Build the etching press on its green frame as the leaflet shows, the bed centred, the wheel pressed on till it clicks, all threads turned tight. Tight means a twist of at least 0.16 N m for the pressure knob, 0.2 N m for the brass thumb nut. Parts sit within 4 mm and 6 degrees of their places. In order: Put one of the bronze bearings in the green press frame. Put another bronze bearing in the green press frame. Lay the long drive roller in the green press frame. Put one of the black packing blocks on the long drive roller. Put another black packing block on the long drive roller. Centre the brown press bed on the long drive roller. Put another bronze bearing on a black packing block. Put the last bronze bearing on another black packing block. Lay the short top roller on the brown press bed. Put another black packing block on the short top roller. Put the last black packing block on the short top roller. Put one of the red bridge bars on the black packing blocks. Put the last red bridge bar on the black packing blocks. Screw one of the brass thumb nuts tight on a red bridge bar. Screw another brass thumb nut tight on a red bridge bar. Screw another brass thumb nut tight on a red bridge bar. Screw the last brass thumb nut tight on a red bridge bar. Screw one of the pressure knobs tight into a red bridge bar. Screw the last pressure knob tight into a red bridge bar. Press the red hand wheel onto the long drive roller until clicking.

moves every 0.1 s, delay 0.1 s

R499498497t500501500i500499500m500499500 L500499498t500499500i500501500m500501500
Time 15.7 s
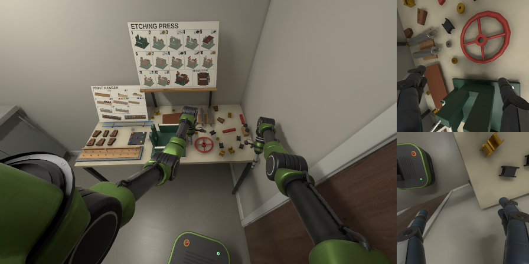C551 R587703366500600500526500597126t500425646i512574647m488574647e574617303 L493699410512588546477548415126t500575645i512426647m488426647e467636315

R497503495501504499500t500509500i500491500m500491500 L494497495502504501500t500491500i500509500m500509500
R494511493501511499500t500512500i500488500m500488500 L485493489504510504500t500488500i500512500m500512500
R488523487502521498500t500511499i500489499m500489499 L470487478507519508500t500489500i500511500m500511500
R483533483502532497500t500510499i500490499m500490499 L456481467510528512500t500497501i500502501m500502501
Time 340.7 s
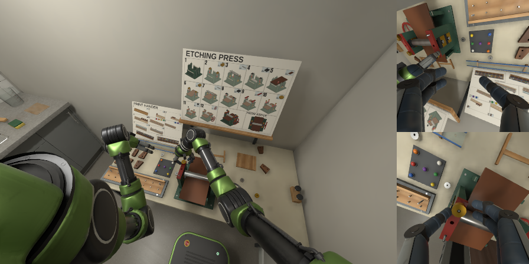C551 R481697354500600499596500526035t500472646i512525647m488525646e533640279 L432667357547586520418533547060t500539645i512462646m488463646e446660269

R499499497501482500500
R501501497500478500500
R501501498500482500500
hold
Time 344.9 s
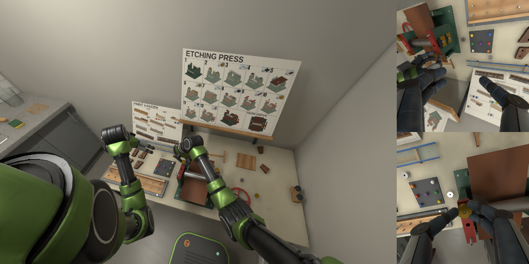C551 R479697354500600500593500464014t500484643i512516645m488516645e535646270 L432667357547586520418533547060t500539645i512462646m488463646e446660269

R501498498500505500500
R501498498500510500500
R501498498500517500500
R501498498500522500500
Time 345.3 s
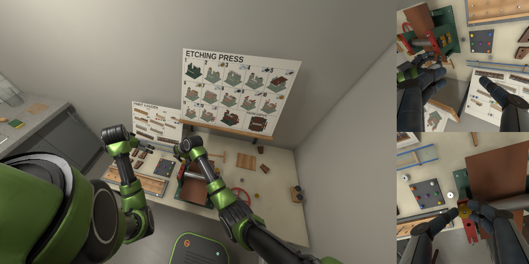C551 R479697354501600500591499459014t500484643i512516645m488516645e535647270 L432667357547586520418533547060t500539645i512462646m488463646e446660269

R501498499500524501500
R501498499501523501500
R501498498501516501500
R501498498501509500500
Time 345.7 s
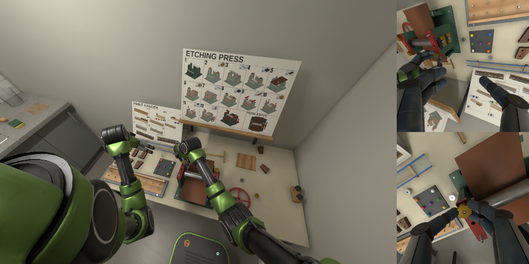C551 R479697354500600500578500437014t500484643i512516645m488516645e535648267 L432667357547586520418533547060t500539645i512462646m488463646e446660269

hold
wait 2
Rt500522489i500482492m500482492
R501498498500501500500t500508497i500494498m500494498
Rt500499500i500501500m500501500
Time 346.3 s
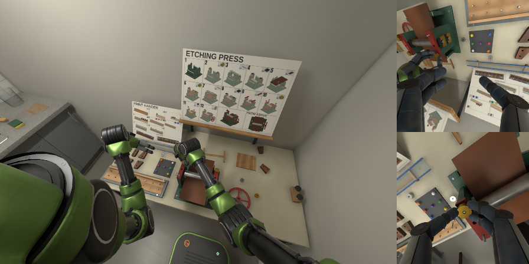C551 R479697354500600500574500433015t500484643i512516645m488516645e535648266 L432667357547586520418533547060t500539645i512462646m488463646e446660269

R500498498500500500500t500498500i500502500m500502500
R500497498t500498500i500503500m500503500
R500496498500498500500t500497500i500504500m500504500
R501497499500492500500t500494500i500505500m500506500
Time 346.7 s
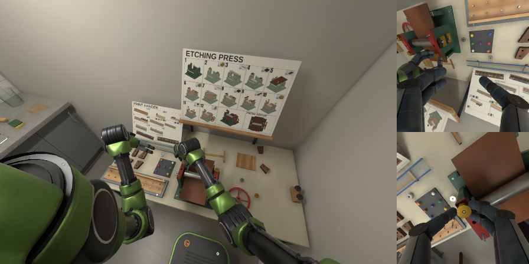C550 R479697354500600500574500433021t500481644i512519646m488518646e534648267 L432667357547586520418533547060t500539645i512462646m488463646e446660269

R501498499500485500500t500495501i500505501m500505501
R501500499500475500500t500496501
R501500498500467501500
R501500498500462501500m500501500
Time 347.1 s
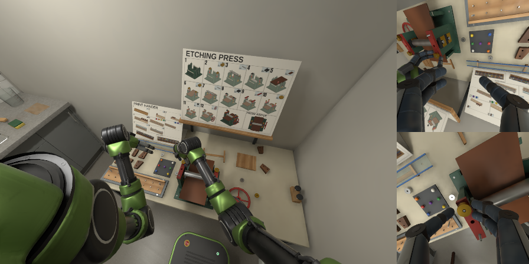C550 R479696354501600500583499444032t500475645i512524647m488524646e535648268 L432667357547586520418533547060t500539645i512462646m488463646e446660269

R501499498500460501500
R500498498500459500500
R501499498500459500500
R500498499500459500500
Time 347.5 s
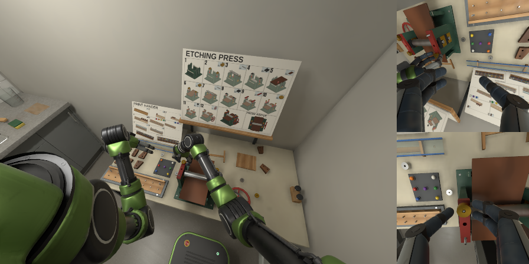C550 R479696353501600500599499484033t500475645i512525647m488525646e534645273 L432667357547586520418533547060t500539645i512462646m488463646e446660269

R501499498499459501500
R501500498499461501500
R501501498499464501500
R501501498500475500500
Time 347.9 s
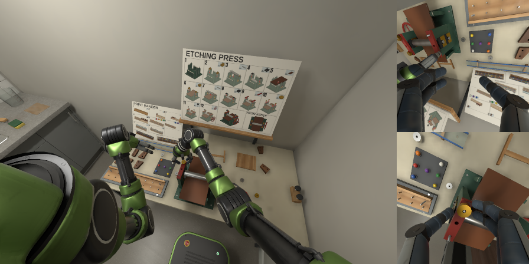C550 R479696353500600500595500530033t500475645i512525647m488525646e532639280 L432667357547586520418533547060t500539645i512462646m488463646e446660269

hold
R501499498
hold
hold
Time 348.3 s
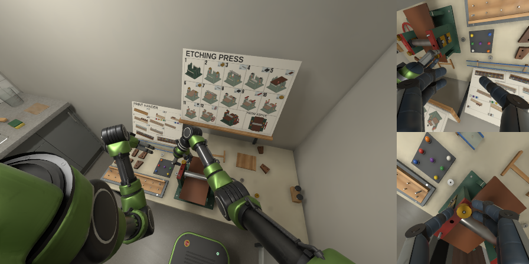C551 R479697353500600500587500550033t500475645i512525647m488525646e531636283 L432667357547586520418533547060t500539645i512462646m488463646e446660269

hold
Rt500507501i500491500m500492500
R501499499500501500500t500502499i500497499m500498499
R501499499500502500500t500513495i500488496m500489497
Rt500505500i500495500m500496500
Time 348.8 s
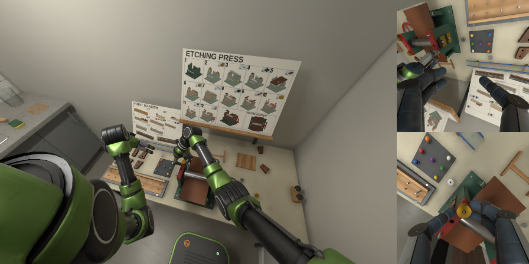C551 R479697353500600500587500550025t500478645i512520647m488521646e531636283 L432667357547586520418533547060t500539645i512462646m488463646e446660269

R501499499500503500500t500499502i500497501
R501499499500503500500t500507498i500494499m500494499
R500500498500508500500t500521490i500485493m500484494
R500500498500514501500t500530482i500478489m500477489
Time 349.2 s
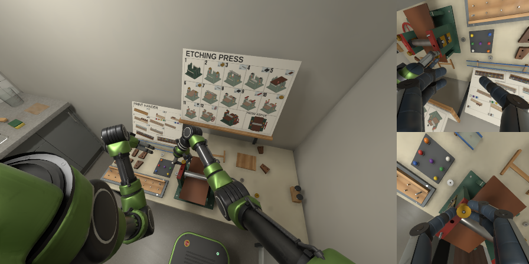C550 R479697354501600500588500547019t500481645i512517647m488518646e531636283 L432667357547586520418533547060t500539645i512462646m488463646e446660269

R500499498500522501500t500528484
R501499498500529501500t500529485i500477490m500475489
R501498499501532500500t500528485
R501498498501530500500
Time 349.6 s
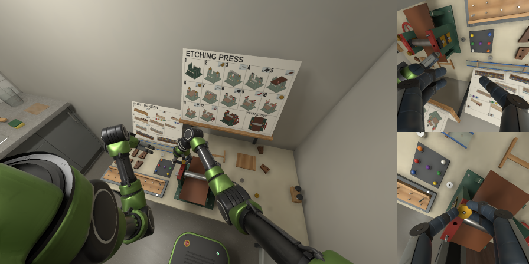C551 R479697353500600500596500528015t500484643i512515645m488517646e532639280 L432667357547586520418533547060t500539645i512462646m488463646e446660269

R501499498501521500500
R501499498500512501500
hold
hold
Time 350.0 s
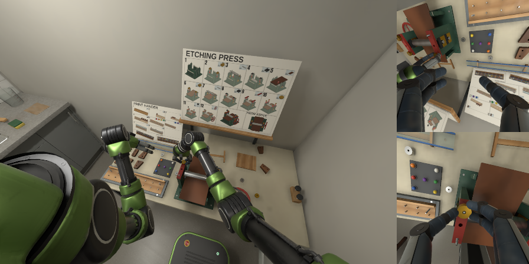C551 R479697354501600500600499501015t500484643i512515645m488517646e534643275 L432667357547586520418533547060t500539645i512462646m488463646e446660269

hold
R501499498500504500500
R501499498500510500500
R501498498500517500500
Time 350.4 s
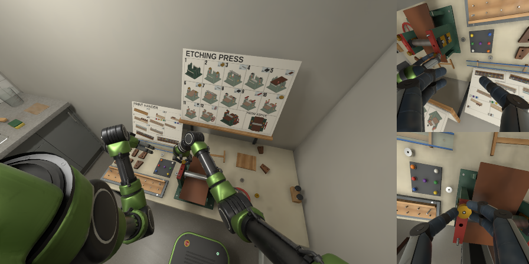C551 R479697353500600500600500499015t500484643i512515645m488517646e534643275 L432667357547586520418533547060t500539645i512462646m488463646e446660269

R501498498501522500500
R501499498501524501500
R500498498501523501500
R500498498500516501500
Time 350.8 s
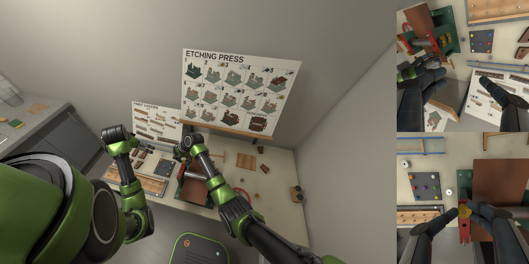C551 R479697354501600500598499478015t500484643i512515645m488517646e535645272 L432667357547586520418533547060t500539645i512462646m488463646e446660269

R500498498500509500500
hold
hold
hold
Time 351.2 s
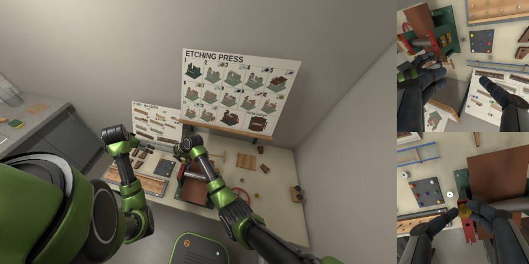C551 R479697354501600500594499465015t500484643i512515645m488517646e534646270 L432667357547586520418533547060t500539645i512462646m488463646e446660269

hold
R501499498500505501500
R501499498500510501500
R501499498501517501500
R501498498501522500500
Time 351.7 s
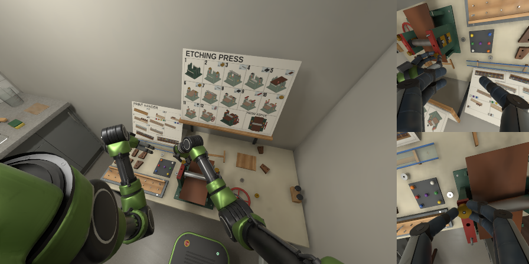C551 R479697354500600499592500461015t500484643i512515645m488517646e535647270 L432667357547586520418533547060t500539645i512462646m488463646e446660269

R500498498501524500500
R500498498500523500500
R500498498500516501500
R500498498501509501500
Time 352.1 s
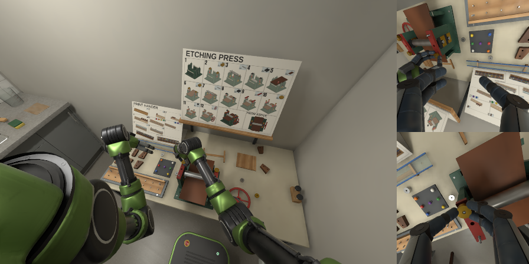C551 R479697354501600500580499440015t500484643i512515645m488517646e535648267 L432667357547586520418533547060t500539645i512462646m488463646e446660269

hold
hold
hold
R500498498500501500500t500521490i500483493m500481492
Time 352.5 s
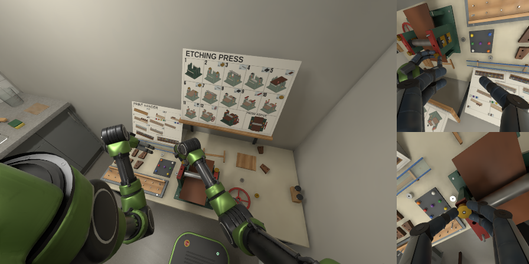C551 R479697354500600500575500434014t500484643i512515645m488516645e535648266 L432667357547586520418533547060t500539645i512462646m488463646e446660269

Rt500507497i500494498m500493498
Rt500499500i500501500m500501500
Rt500498500i500502500m500502500
R500497498t500498500i500503500m500503500
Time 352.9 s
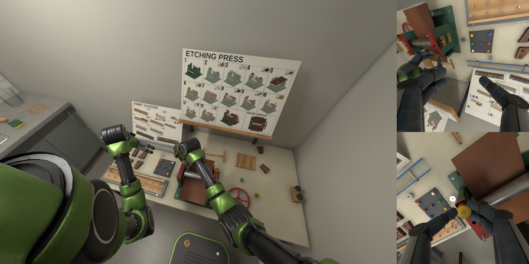C551 R479697354500600500574500433018t500482643i512516646m488518646e534648267 L432667357547586520418533547060t500539645i512462646m488463646e446660269

R500496499500498500500t500497500i500503500m500504500
R500497499500493500500i500503500
R501498499500485500500t500499500
R501499499500475500500
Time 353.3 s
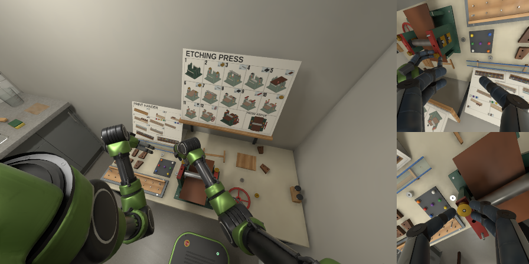C550 R479696354500600500577500436025t500479644i512520646m488522646e534648267 L432667357547586520418533547060t500539645i512462646m488463646e446660269

R501500498500467500500i500502500m500501500
R501499498500462500500t500498501i500503500m500502500
R501499498500459501500t500497501i500503500
R500498499500459501500t500496501
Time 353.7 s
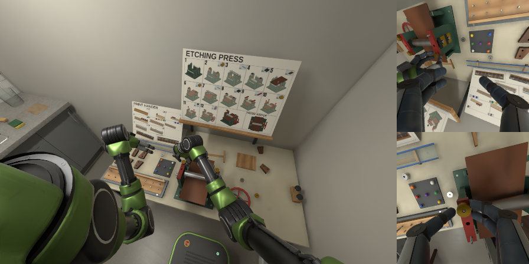C550 R479696354501600500595499467028t500478644i512523646m488523646e535647270 L432667357547586520418533547060t500539645i512462646m488463646e446660269

R501499499500459501500t500497501i500502500m500501500
R500499499500459500500i500501501
R501499498500459500500
R501500498500461500500
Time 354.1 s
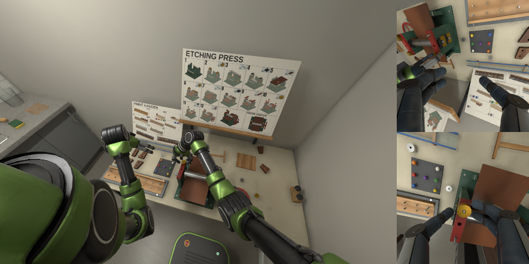C550 R479696354501600500599499514033t500474645i512525647m488524646e533642276 L432667357547586520418533547060t500539645i512462646m488463646e446660269

R501500498499465501500
R501501498499475501500
hold
R501500498500495500500
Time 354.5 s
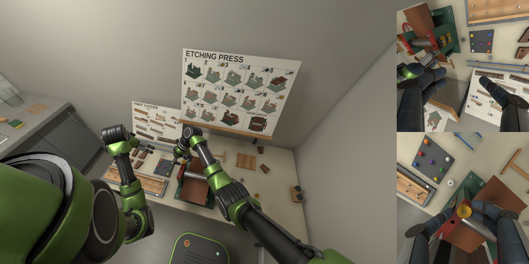C551 R479697353500600500588500548033t500474645i512525647m488524646e531637283 L432667357547586520418533547060t500539645i512462646m488463646e446660269

hold
hold
R501499499500501500500t500503501i500495500m500497501
R501499499500502500500t500511501i500494500m500490501
Rt500510500i500494500m500490500
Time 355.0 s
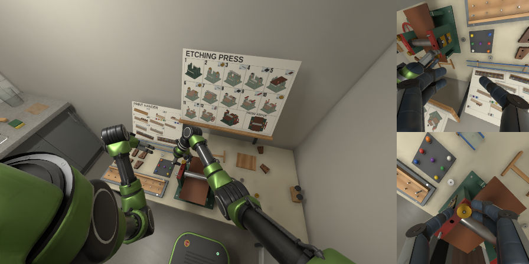C550 R479697353500600500587500550030t500476646i512522647m488523647e531636284 L432667357547586520418533547060t500539645i512462646m488463646e446660269

R501499499500502500500i500494500m500494500
R501499498500502500500t500503499i500499499m500498499
R501499498500503500500t500513495i500492497m500490497
R500499498500508500500t500522490i500485494m500483493
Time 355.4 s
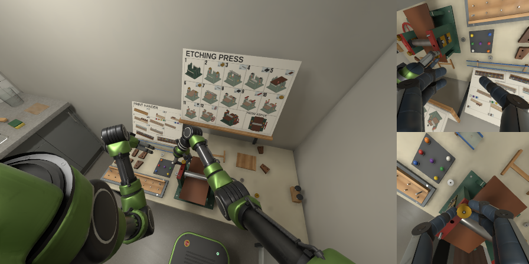C550 R479697353500600500588500548019t500482646i512519647m488518647e531636283 L432667357547586520418533547060t500539645i512462646m488463646e446660269

R500499499500514500500t500520491m500484494
R501499499500523500500t500520491i500484494
R501499499500529500500t500522490i500482493m500482493
R502498498500532500500t500524488i500481492m500479491
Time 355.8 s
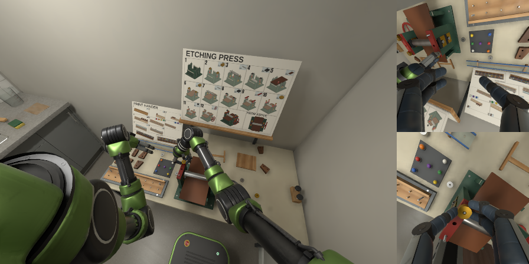C551 R479697354500600500594500533017t500483645i512518647m488518647e532638281 L433667357547586520418533547060t500539645i512462646m488463646e446660269

R501498496500531500500
R501498495500523501500t500522489i500484493
Ri500490496m500477490
hold
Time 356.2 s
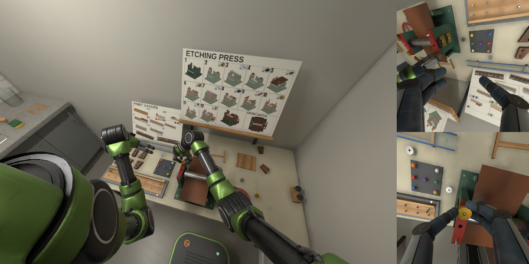C551 R479697354500600500600500503014t500485645i512513645m488519647e534642275 L433667356547586520418533547060t500539645i512462646m488463646e446660268

hold
hold
R501499495500505500500
R501499495500510500500
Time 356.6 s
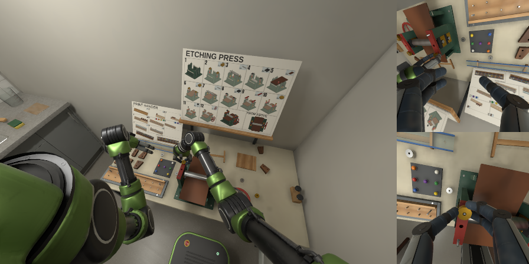C551 R479697354500600500600500500014t500485645i512513645m488519647e534643275 L432667356547586520418533547060t500539645i512462646m488463646e446660268

R501499495499517500500
R501498495499522500500
R500498495500524500500
R500498495500523500500
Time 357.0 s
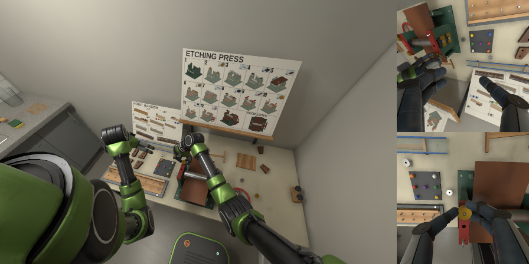C551 R479697354500600500598500482014t500485645i512513645m488519647e534644273 L432667356547586520418533547060t500539645i512462646m488463646e446660268

R500498495500517500500t500522489m500476489
hold
hold
hold
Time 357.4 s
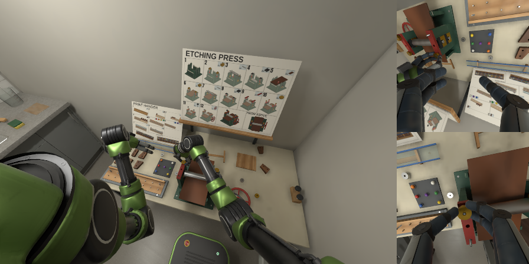C551 R479697354500600500594500465014t500485645i512513645m488519647e535646270 L432667356547586520418533547060t500539645i512462646m488463646e446660268

hold
R500499495500505501500t500523489m500475489
R500499495500510500500
R500498495500517500500
R499498495500522500500
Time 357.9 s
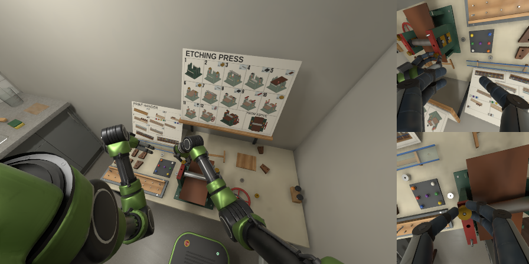C551 R479697354500600500592500461014t500485645i512513645m488519647e535647269 L432667356547586520418533547060t500539645i512462646m488463646e446660268

R499498495500525501500
R499499495500524501500m500473488
R499499495500517501500
Rt500524488m500469486
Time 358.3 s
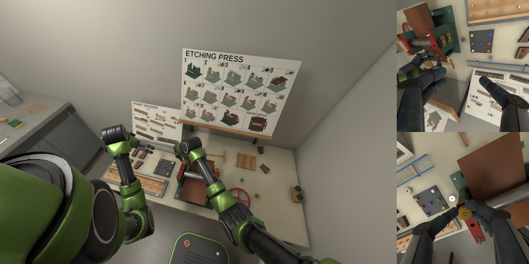C551 R479697354500600500580500440015t500485645i512512645m488522648e534648267 L432667356547586520418533547060t500539645i512462646m488463646e446660268

R498499494i500493497
hold
Rt500523489i500494498m500470487
hold
R498499494499503501500t500512495i500497499m500484495
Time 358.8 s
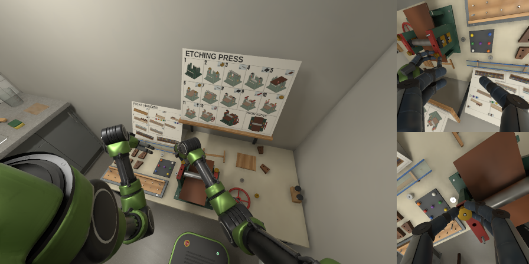C551 R479697354501600501576500435015t500485645i512511645m488522648e534648266 L432667356547586520418533547060t500539645i512462646m488463646e445660268

Rt500500499i500500499m500499500
R498493494t500499500i500501500m500502500
R498483494t500498500i500503500m500503500
R504475494t500498500i500503500m500504500
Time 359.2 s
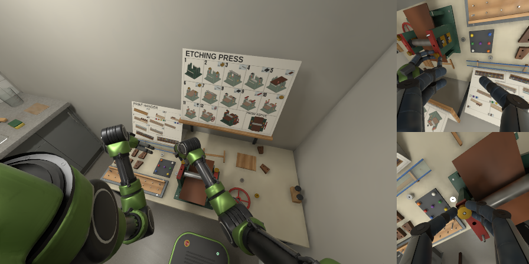C551 R479696354500600500574500433020t500482645i512514646m488524648e534648267 L432667357547586520418533547060t500539645i512462646m488463646e446660268

R513472493t500492500i500508500m500507499
R531476490t500490500i500512500m500505498
R550482485i500511501m500501499
R567489480501501500500t500496500
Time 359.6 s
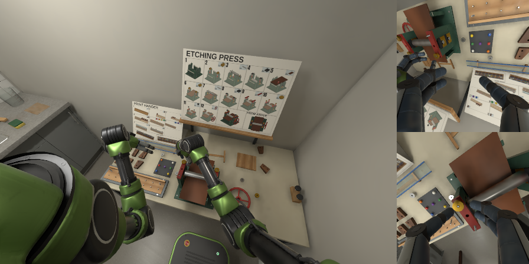C550 R485688352500600500574500433036t500474645i512523646m488529647e537649266 L433667357547586520418533547060t500539645i512462646m488463646e446660269

R576494476m500499500
R581498474
R582501474500501500500
R583505474500501500500
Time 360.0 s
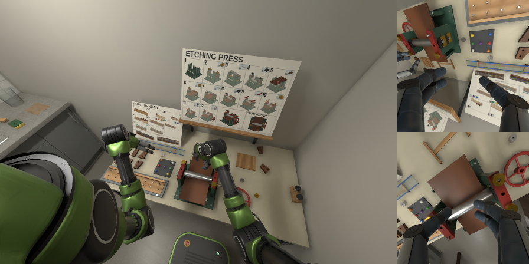C550 R508686345499600501573501432039t500471645i512527646m488529647e547656256 L432667357547586520418533547060t500539645i512462646m488463646e445660269

R582510475
R581517475500501500500
R579524475
R576532475
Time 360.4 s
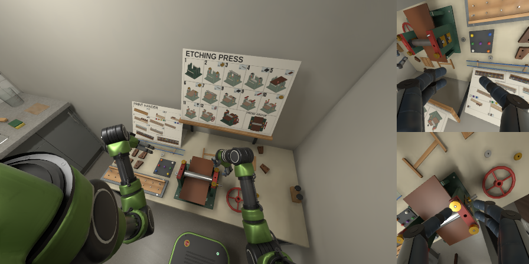C550 R535690338499600502573502431040t500471645i512527646m488529647e555659244 L432667357547586520418533547060t500539645i512462646m488463646e446660269

R573538475499501499500
R571544476
R569547477
R567549477500501499500
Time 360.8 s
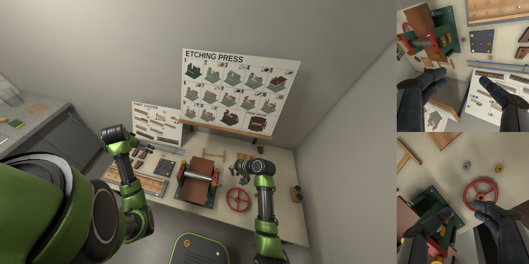C550 R559702330499600501572502431040t500471645i512527646m488529647e558661234 L432667357547586520418533547060t500539645i512462646m488463646e445660270

R565551478
R563551478500501499500
R560551479499501498500
R551546482
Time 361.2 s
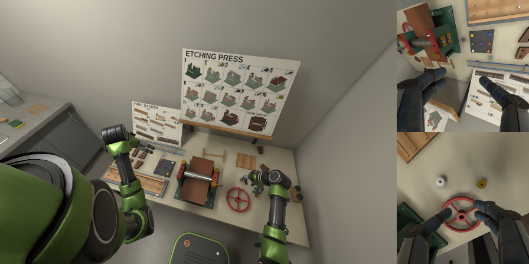C550 R580719323499600501571501430040t500471645i512527646m488529647e559661231 L432667357547586520418533547060t500539645i512462646m488463646e445660270

R537538487
R523526492
R511514496
hold
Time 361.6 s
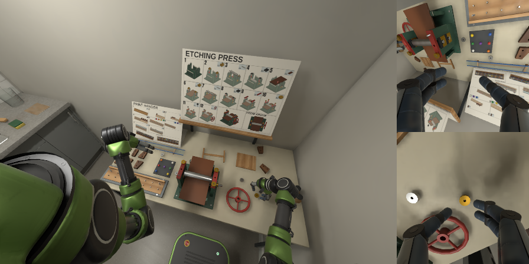C550 R592731319500600500571500430040t500471645i512527646m488529647e561661233 L432667357547586520418533547060t500539645i512462646m488463646e445660269

hold
hold
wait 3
R500510499
R501519499
